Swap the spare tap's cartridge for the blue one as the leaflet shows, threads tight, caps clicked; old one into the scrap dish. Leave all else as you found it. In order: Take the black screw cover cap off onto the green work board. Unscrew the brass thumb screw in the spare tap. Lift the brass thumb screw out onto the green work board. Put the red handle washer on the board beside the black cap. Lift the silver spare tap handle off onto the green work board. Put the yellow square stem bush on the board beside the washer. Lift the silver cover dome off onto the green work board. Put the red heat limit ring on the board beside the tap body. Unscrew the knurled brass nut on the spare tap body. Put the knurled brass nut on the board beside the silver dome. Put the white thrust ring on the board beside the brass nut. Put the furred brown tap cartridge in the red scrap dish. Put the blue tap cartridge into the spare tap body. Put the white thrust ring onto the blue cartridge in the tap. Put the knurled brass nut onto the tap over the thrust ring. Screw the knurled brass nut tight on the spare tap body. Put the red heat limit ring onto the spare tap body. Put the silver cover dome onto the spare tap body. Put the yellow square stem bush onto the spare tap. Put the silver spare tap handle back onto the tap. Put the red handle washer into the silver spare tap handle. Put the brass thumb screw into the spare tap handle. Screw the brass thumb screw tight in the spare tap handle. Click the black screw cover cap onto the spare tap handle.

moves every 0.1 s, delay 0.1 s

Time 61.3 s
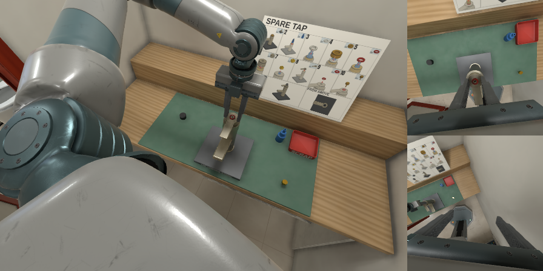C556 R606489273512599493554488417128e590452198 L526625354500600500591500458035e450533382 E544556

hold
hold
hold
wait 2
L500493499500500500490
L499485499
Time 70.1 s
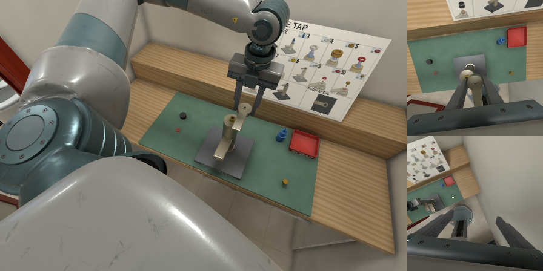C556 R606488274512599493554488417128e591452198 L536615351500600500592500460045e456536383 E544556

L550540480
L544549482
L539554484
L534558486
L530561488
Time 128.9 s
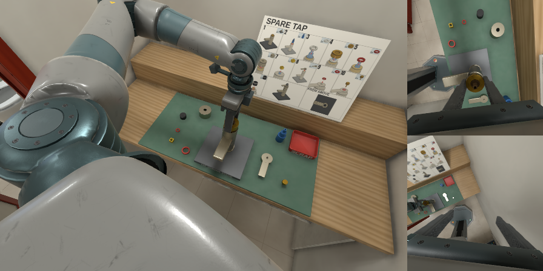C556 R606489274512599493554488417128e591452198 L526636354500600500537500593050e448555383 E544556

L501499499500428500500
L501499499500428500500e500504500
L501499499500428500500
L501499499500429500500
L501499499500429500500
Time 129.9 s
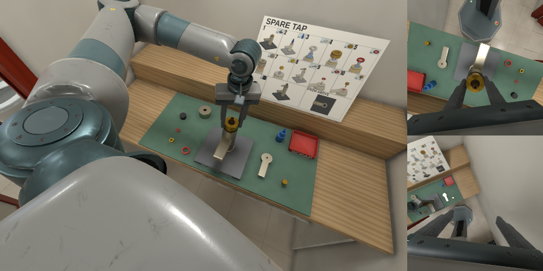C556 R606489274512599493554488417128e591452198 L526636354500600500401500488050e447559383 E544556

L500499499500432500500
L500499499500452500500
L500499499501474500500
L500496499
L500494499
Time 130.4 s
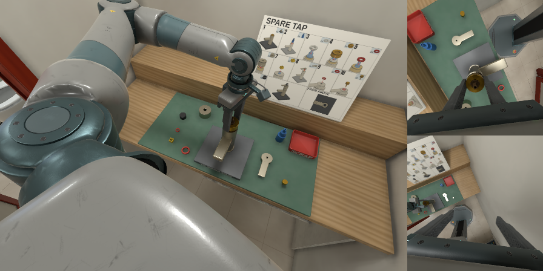C556 R606489274512599493554488417128e590452198 L526636354500600500434500425050e447561382 E544556

L500493499
hold
hold
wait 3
L500495499
L500491499
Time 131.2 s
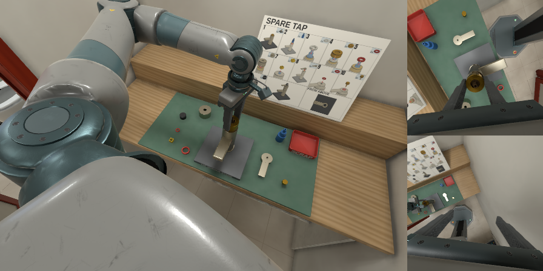C556 R606489273512599493554488417128e590452198 L526634354500600500434500424050e447560382 E544556

L500485499
L500480498
L500471498
L499463498500503500500
L496458501500522500500
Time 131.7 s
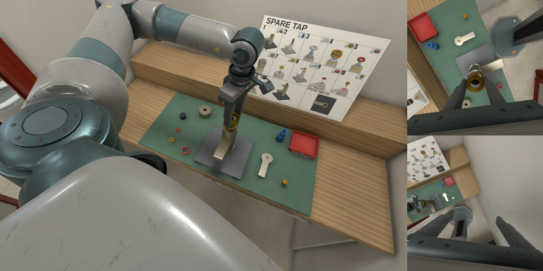C556 R606489273512599493554488417128e590452198 L526628354500600500434500424050e447557383 E544556

L492458505500543500500e493478499
L485468512500557501500e483482498
L479479517500561501500e474489495
L474494521500561500500e468497494
L471505524500561500500
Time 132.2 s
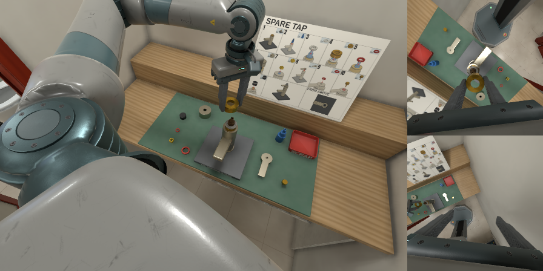C556 R606489273512599493554488417128e590452198 L522614358500600500404500471050e441550382 E544556

L471513524500561500500
L472519524500560500500
L473524522501560500500
L475528521501561500500
L476531519501563500500e477506491
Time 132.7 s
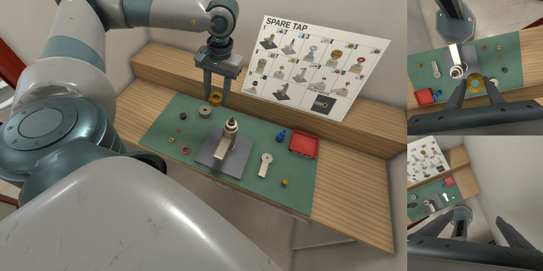C556 R606489273512599493554488417128e591452198 L511620368500600500416500555050e427553378 E544556

L478533518500563500500
L479534517500563500500
L481536515500564500500
L482538514501565499500
L484541513501567499500
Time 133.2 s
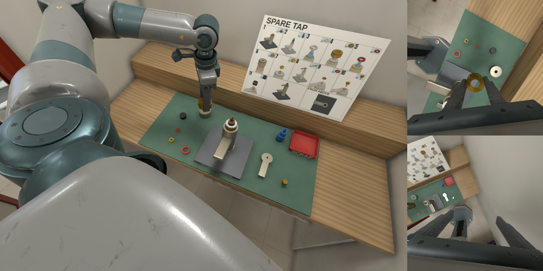C556 R606488273512599493554488417128e591452198 L502634376500600500491500600050e418556374 E544556

L485544512501568500500e495508497
L488545510500569500500
L490546508500570500500
L492547505500570500500
L494546503501570500500
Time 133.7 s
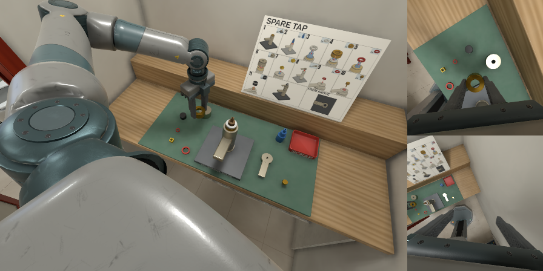C556 R606489273512599493554488417128e591452198 L496653381500600500578500562050e415560373 E544556

L496543502501570500500e512511504
L497538501501569500500
L499531500500556500500
L499525499500534500500
L500519498
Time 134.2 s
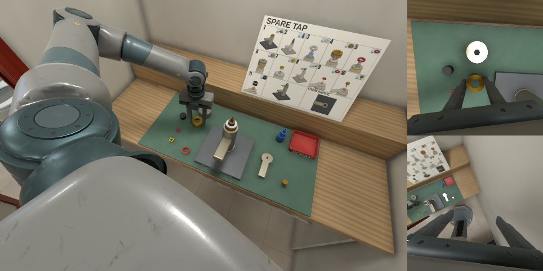C556 R606489273512599493554488417128e591452198 L494671383500600500595500470050e419565374 E544556

L500513498
L500507499
hold
hold
hold
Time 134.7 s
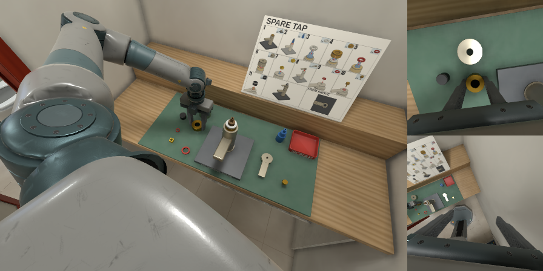C556 R606489273512599493554488417128e591452198 L494677383500600500591500458050e421567374 E544556

hold
L500500499500500500516
hold
hold
hold
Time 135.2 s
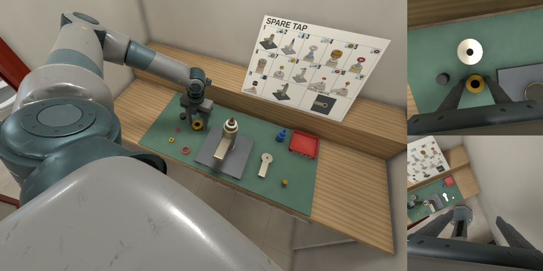C556 R606489274512599493554488417128e591452198 L494677383500600500591500458066e421567374 E544556

hold
hold
hold
L500497499
L500488499
L500475498
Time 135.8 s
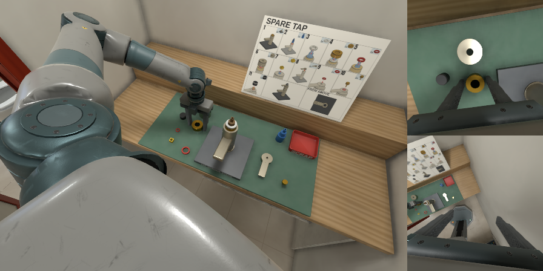C556 R606489273512599493554488417128e591452198 L494677383500600500591500458066e421567374 E544556

L501456497
L502441496
L507432493
L511430488e495478500
L517430483e505478504
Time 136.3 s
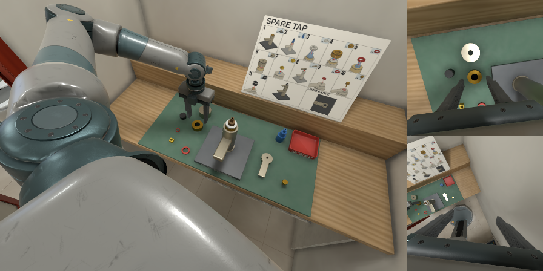C556 R606489273512599493554488417128e591452198 L495660382500600500591500458066e416561373 E544556

L522432479500500501490
L526435475
L529437472
L533440469
L536444466
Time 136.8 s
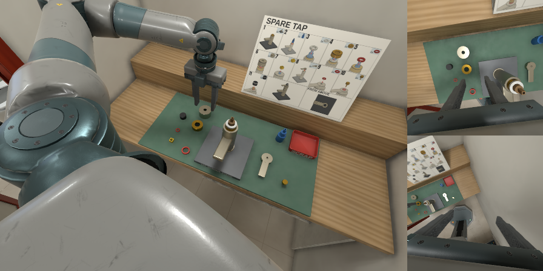C556 R606489274512599493554488417128e591452198 L504632374500600501591500458056e420553375 E544556

L540450462
L542458460e553481515
L540477462e551486513
L534496467
L523511477
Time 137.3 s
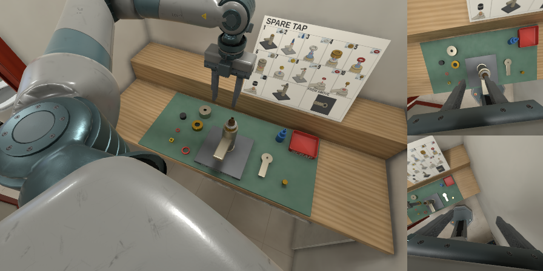C556 R606489273512599493554488417128e591452198 L520613360500600501591501458056e438546381 E544556

L513516487
L504513494
hold
hold
hold
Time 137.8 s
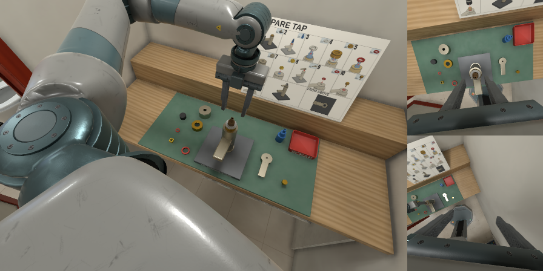C556 R606489273512599493554488417128e590452198 L526618354499600501591501458056e447548383 E544556

hold
hold
L500507499
L500515499
L500527499
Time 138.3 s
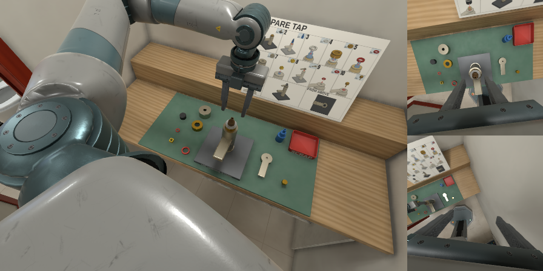C556 R606489273512599493554488417128e590452198 L526618354500600500591500458056e447548383 E544556

L500533499
L500534498
L500530498
L500523498
L500516499500500499500
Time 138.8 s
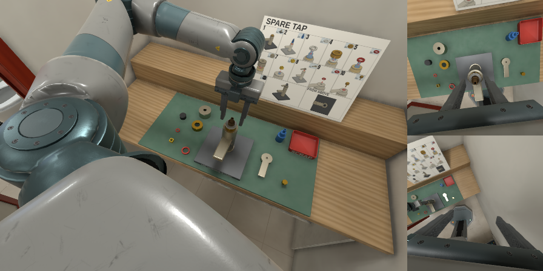C556 R606489273512599493554488417128e591452198 L526631354499600500591501458056e447555383 E544556

L500509499
hold
hold
L500499498500500500475
hold
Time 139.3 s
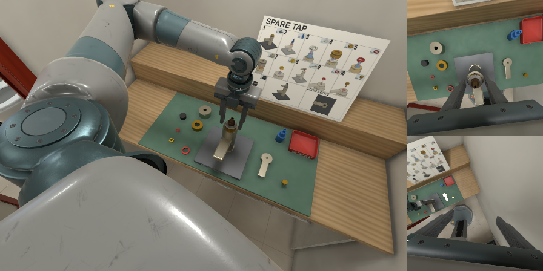C556 R606489273512599493554488417128e591452198 L526636354500600500591500458056e447557383 E544556

hold
hold
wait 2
L500493499
L500485499e500490501
L500471499e500483501
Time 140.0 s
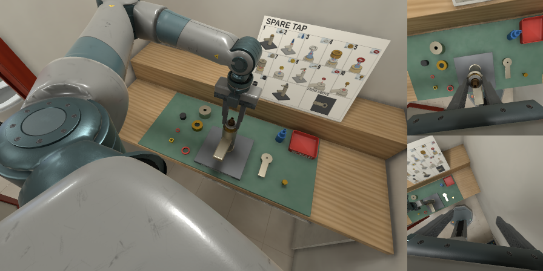C556 R606489273512599493554488417128e591452198 L526635354500600500591500458040e447557383 E544556

L498459499e498477501
L492450500
L483450503
L467468508
L453491512
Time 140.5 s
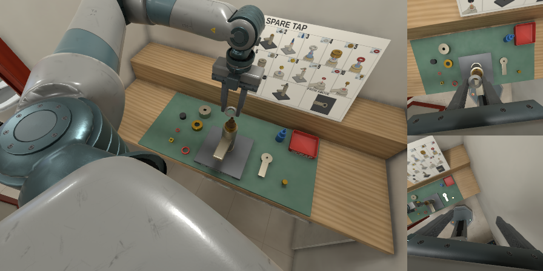C556 R606489273512599493554488417128e590452198 L523617355501600500591500458040e443548383 E544556

L445516514
L444533514
L449545513
L455552512
L462557509
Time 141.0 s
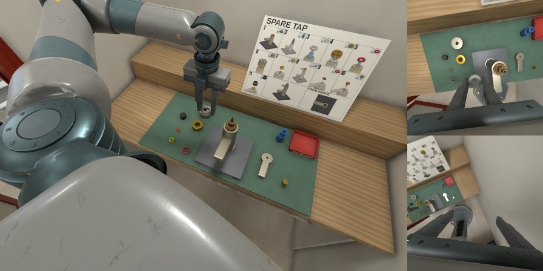C556 R606489274512599493554488417128e591452198 L500629362500600499591500458040e417553374 E544556

L467561508e474514486
L472564506e483513490
L477566505e492515494
L484567503e501517499
L489565501
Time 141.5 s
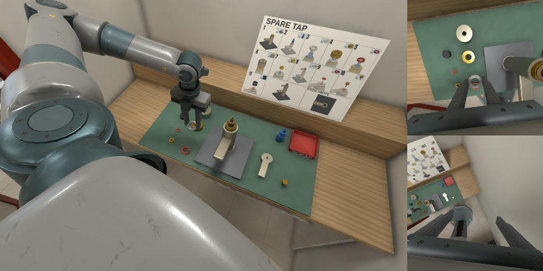C556 R606489274512599493554488417128e591452198 L490654365500600499591500458040e410558370 E544556

L495558500
L498548499
L499534499
L500522499
L500511498
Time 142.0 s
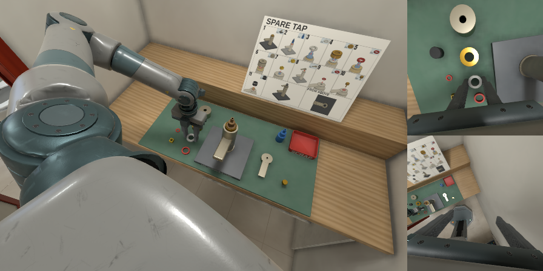C556 R606489274512599493554488417128e591452198 L488676365500600500591500458040e414566371 E544556

hold
hold
hold
L500500499500500500516
hold
hold
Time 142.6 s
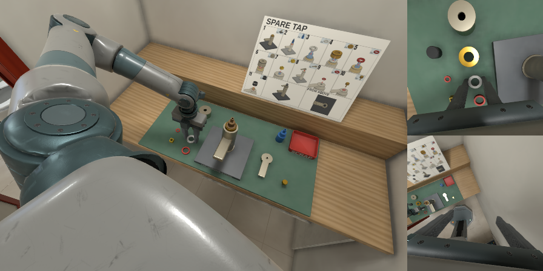C556 R606489274512599493554488417128e591452198 L488678365500600500591500458052e414567372 E544556

hold
L500498498
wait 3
L500489499
L500477499
L501458499
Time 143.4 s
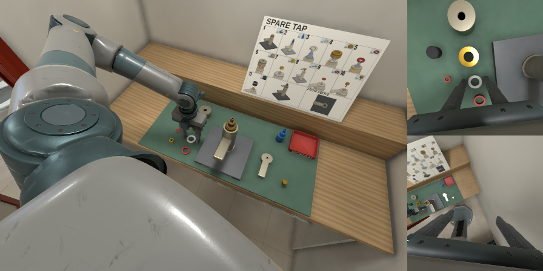C556 R606489274512599493554488417128e591452198 L488677365500600500591500458056e414567371 E544556

L503443498
L507434496
L512431495e497478501
L518431493
L524432492500500501483
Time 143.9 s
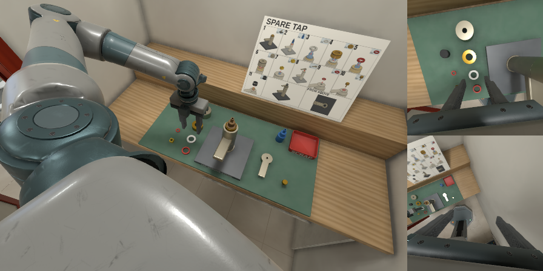C556 R606489273512599493554488417128e591452198 L490653365501600500591500458056e410558370 E544556

L530435490
L535438488
L541442486
L547447484e552482522
L553457482e562483521
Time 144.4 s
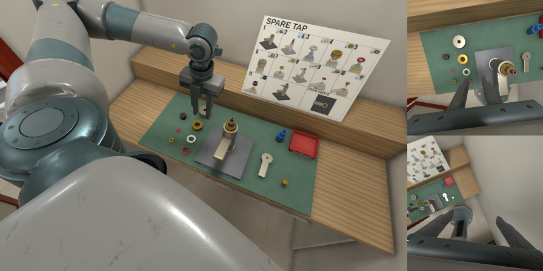C556 R606489274512599493554488417128e591452198 L502629361500600500591500458039e419553375 E544556

L557469482e566484520
L552490484
L542508487
L526519490
L512520494
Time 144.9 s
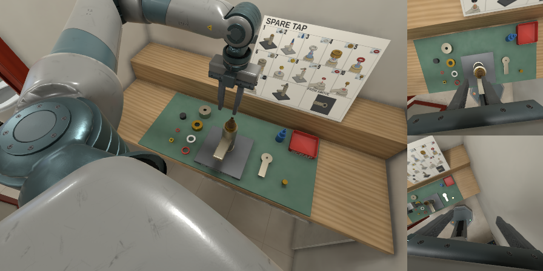C556 R606489274512599493554488417128e590452198 L523619355499600500591501458039e443548382 E544556

L504513497
hold
hold
hold
hold
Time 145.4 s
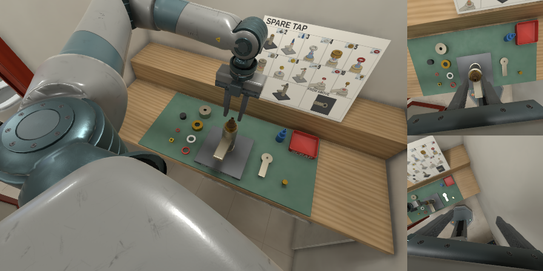C556 R606489273512599493554488417128e591452198 L526624354500600500591500458039e447551383 E544556

L500507499
L499515499500499500500
L499522498
L499523499
L500520499
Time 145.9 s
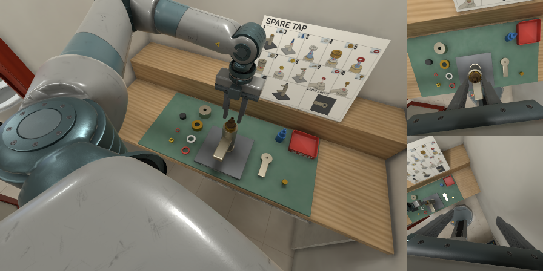C556 R606489273512599493554488417128e590452198 L526629354500600500591500459039e447553383 E544556

L500516499
L500509498
L500504498
hold
L500499498500500499476
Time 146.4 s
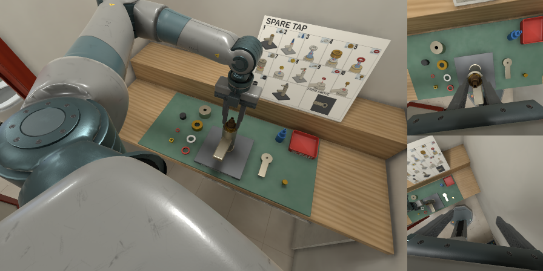C556 R606489273512599493554488417128e590452198 L526635354500600500591500459039e447557383 E544556

L500499499
hold
hold
hold
hold
L500491498500500500490
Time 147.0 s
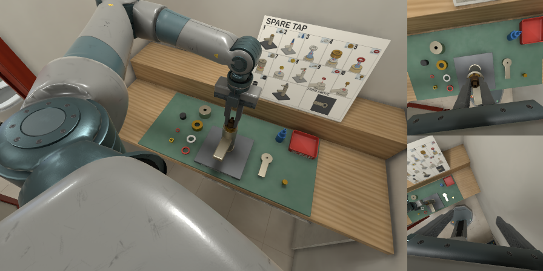C556 R606489273512599493554488417128e590452198 L526635354500600500591499459022e447557383 E544556

L500482498
L500474498
L500469499e501482501
L505462499
L512458498
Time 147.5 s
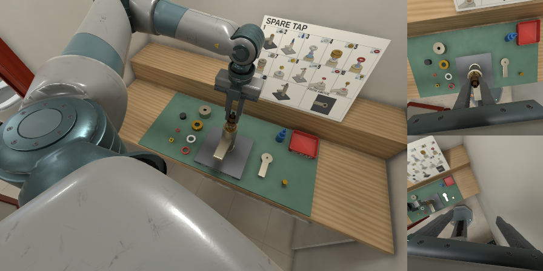C556 R606488273512599493554488417128e590451198 L526627354501600500591499459022e446553383 E544556

L531464498
L548476498
L562491498
L569502498
L569510498501500500500
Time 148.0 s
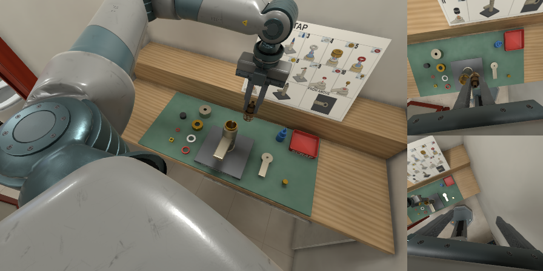C556 R606488274512599493554488417128e590452198 L543616354500600499591500459022e460546384 E544556

L568516497
L566520497501501499500e564509490
L565524498
L564527499
L563532499
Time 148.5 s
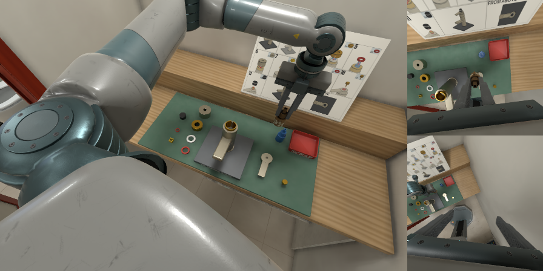C556 R606489273512599493554488417128e590452198 L571624354499600499591501458022e488550381 E544556

L561536499
L558540499
L552545499
L546549499501501499500
L535549500
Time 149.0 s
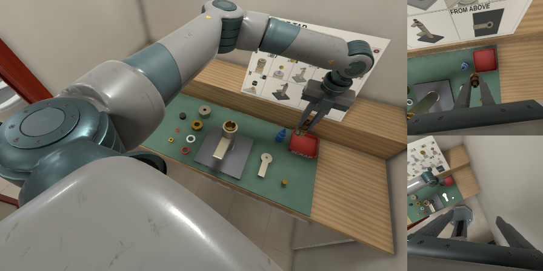C556 R606489273512599493554488417128e590452198 L595640353499600499591501458022e511559371 E544556

L524546500
L512538501
L505528500
L501516500
L499507500
